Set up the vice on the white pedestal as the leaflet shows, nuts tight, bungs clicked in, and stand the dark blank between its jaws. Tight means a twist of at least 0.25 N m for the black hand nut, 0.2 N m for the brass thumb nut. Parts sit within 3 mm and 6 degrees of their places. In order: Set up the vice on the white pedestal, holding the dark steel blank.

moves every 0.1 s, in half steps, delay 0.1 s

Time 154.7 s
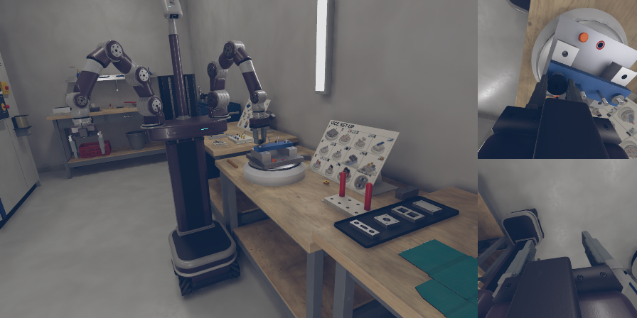C518 R336575532500600501407501464094e362467572 L526588589500600500585500553038e500472615

L501498502
hold
hold
hold
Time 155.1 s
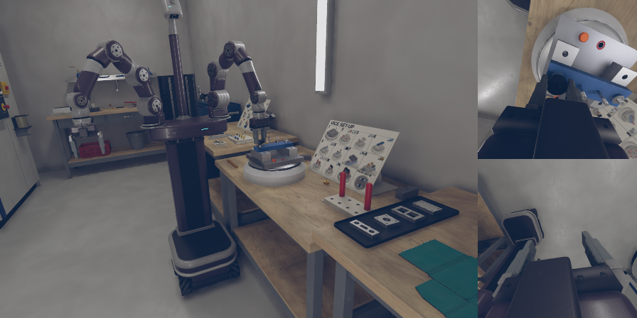C518 R336575532500600501407501464094e362468572 L526588589500600500585500553038e500472615

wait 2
L502498504500546500500
L502498504500594500500
L502498504498612501500
L502498504498612501500
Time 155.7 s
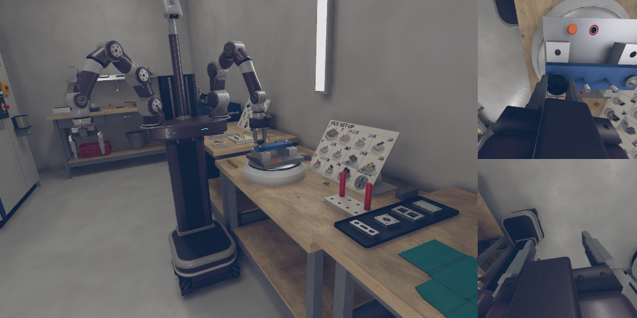C518 R336575532500600501407501464094e362467572 L526588589500600500599500512038e500472615

L502498504501612502500
L502498504501614502500
L502498504501614502500
L502498504501612502500
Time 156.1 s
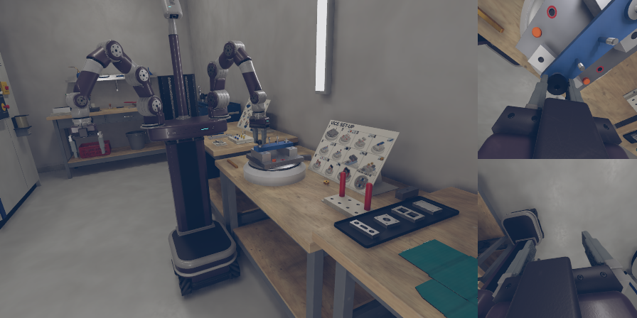C518 R336575532500600501407501464094e362467572 L526588589501600500576500434038e500472615

L502498504501612502500
L502498504501612502500
L502498504501614502500
L502498504501612502500
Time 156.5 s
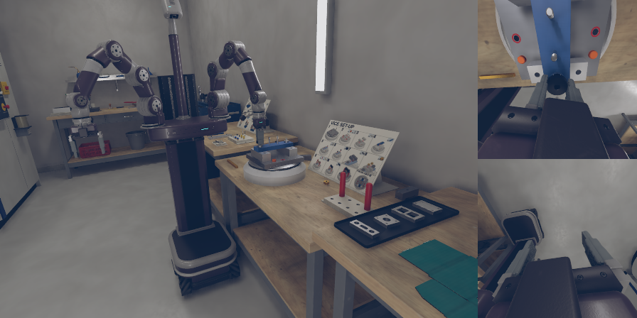C518 R336575532500600501407501464094e362467572 L526588589500600500502500400038e500472615

L502498504501612502500
L502498504500614500500
L502498504500614500500
L502498504500612500500
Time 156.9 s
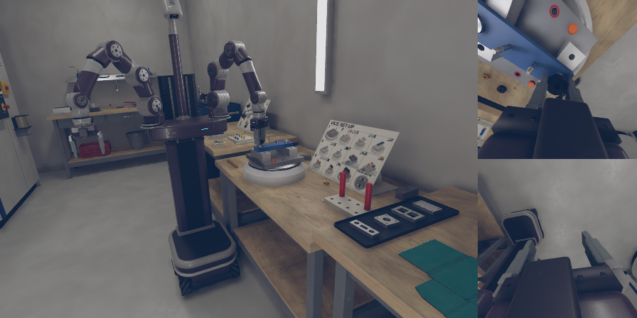C518 R336575532500600501407501464094e362467572 L526588589500600500428500431038e500472615

L502498504500614500500
L502498504500614500500
L502498504500612500500
L502498504500612500500
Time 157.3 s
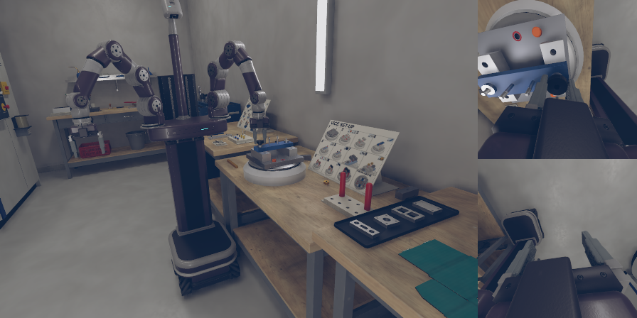C518 R336575532500600501407501464094e362467572 L526588589500600500400500507038e500472614

L502498504500614500500
L502498504501614502500
L502498504501612502500
L502498504501612502500
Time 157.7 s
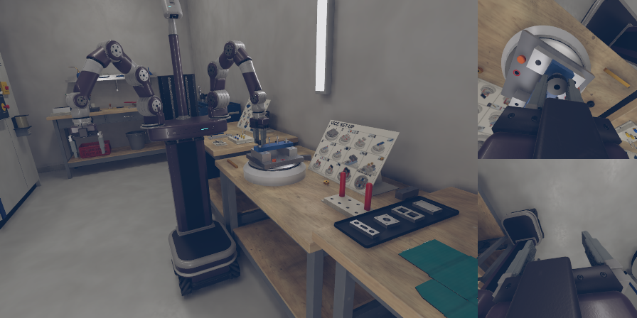C518 R336575532500600501407501464094e362467572 L526588589501600500439500579038e500472614

L502498504501612502500
L502498504501614502500
L502498504501614502500
L502498504500606500500
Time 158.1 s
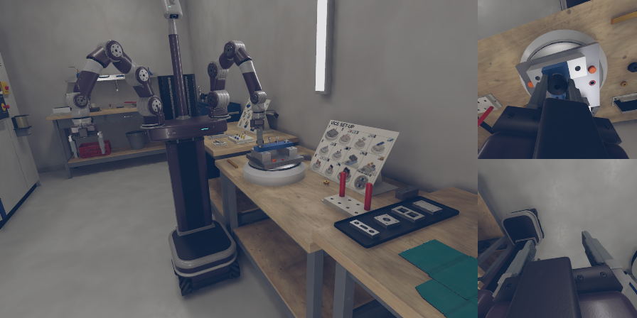C518 R336575532500600501407501464094e362467572 L526588589500600500517500598038e500472614

L502498504500566500500
L502498504500524500500
hold
hold
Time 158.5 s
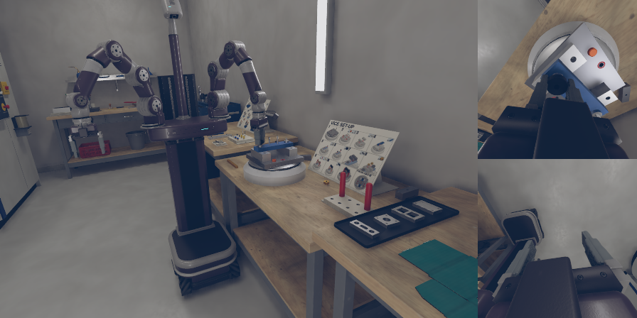C518 R336575532500600501407501464094e362467572 L526588589500600500554500584038e500472614

L502498504500500500510
hold
hold
hold
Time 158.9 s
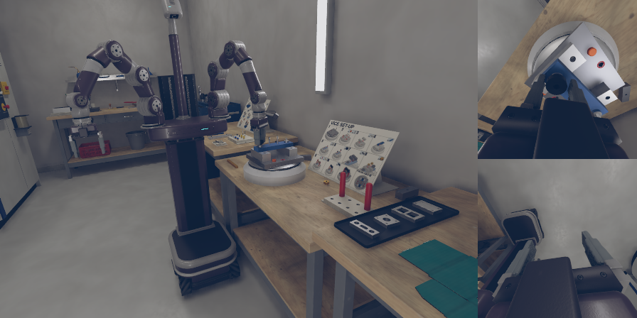C518 R336575532500600501407501464094e362467572 L527588590500600500555500584048e500472614

L498500501500492500500
L498500501500450500500
L501500502500406500500
L501498502500384500500
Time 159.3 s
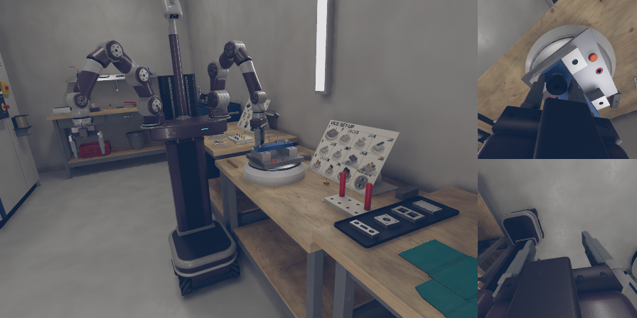C518 R336575532500600501407501464094e362467572 L526588590500600500532500595048e500472614

L501498502500378500500
L501500502500378500500
L501500502502380499500
L499498503502380499500
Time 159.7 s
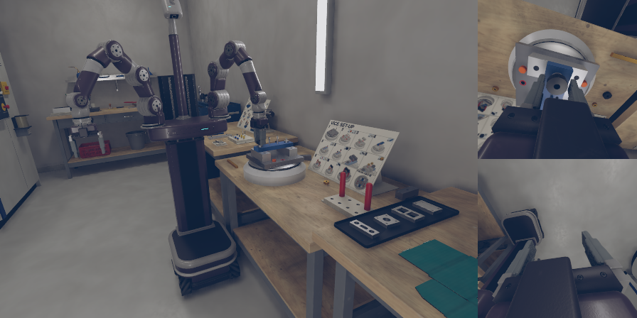C518 R336575532500600501407501464094e362467572 L527588590500600500446500584048e500472614

L499498503500380500500
L501500502500380500500
L501500502500378500500
L500498500500380500500
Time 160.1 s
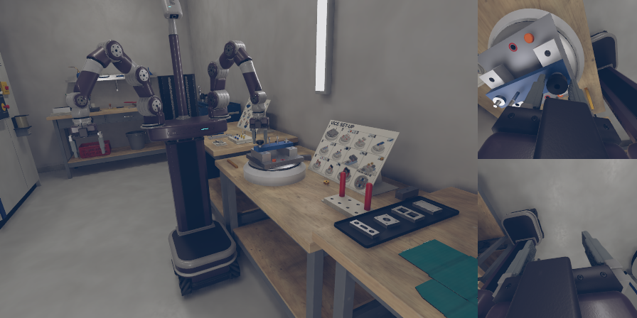C518 R336575532500600501407501464094e362467572 L526588590500600500401500510048e500472614

L501498502500380500500
L501498502500378500500
L501500502500380500500
L501500502500380500500
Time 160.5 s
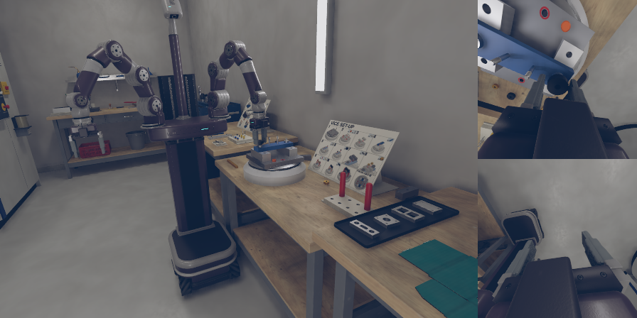C518 R336575532500600501407501464094e362467572 L527588590500600500430500429048e500472614

L501498502500380500500
L498498501500380500500
L498498501500380500500
L501498502500380500500
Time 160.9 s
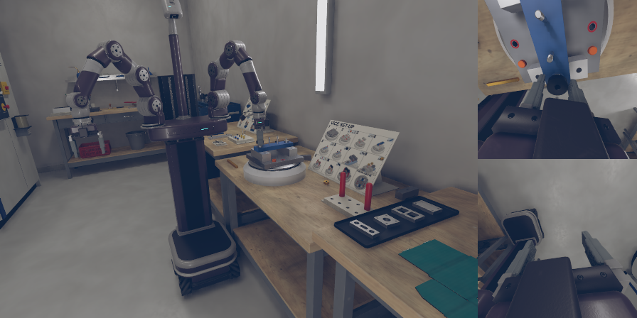C518 R336575532500600501407501464094e362467572 L526588590500600500512500401048e500472614

L501498502500380500500
L501500502500380500500
L501500502502388499460
L501498502502430499460
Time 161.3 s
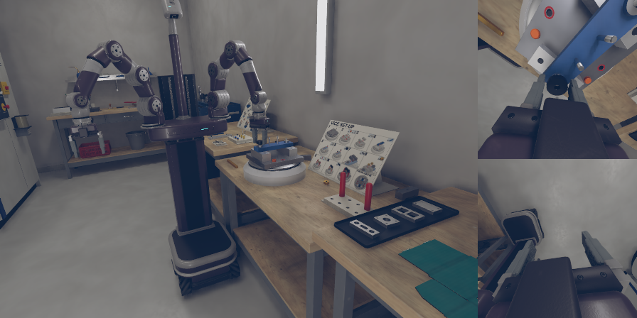C518 R336575532500600501407501464094e362467572 L526588590500600500585500447048e501472614

L500498500500474500461
hold
L500498500499510498500
L500498500500552500500
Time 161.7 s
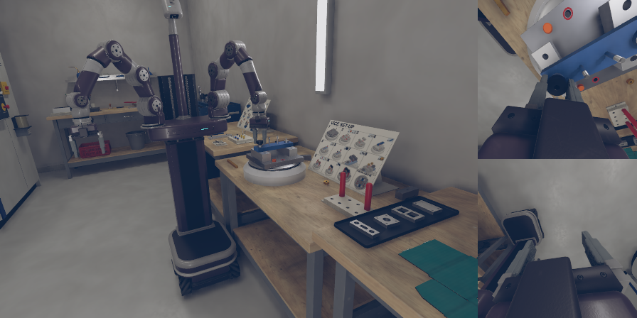C518 R336575532500600501407501464094e362467572 L526588590500600500594500466038e501472614

L500498500498594501500
L500498500498616501500
L499498503498620501500
L499498503498620501500
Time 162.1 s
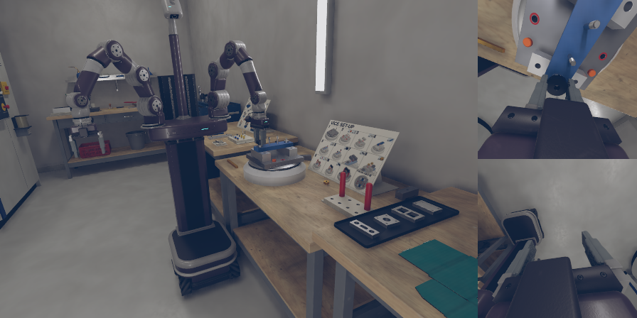C518 R336575532500600501407501464094e362467572 L527588590500600500550500414038e501472614

L499498503498620501500e496504506
L499498503498620501500
L499498503499620503500
L499498503499620503500
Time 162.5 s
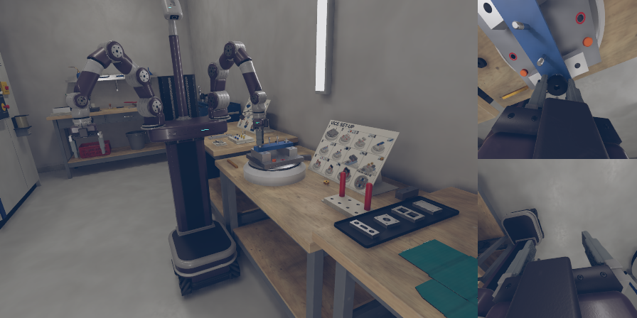C518 R336575532500600501407501464094e362468573 L527588589501600500465500406038e500472614

L500498504499622503500
L500498504498620501500
L500498504499620503500
L500498504499620503500
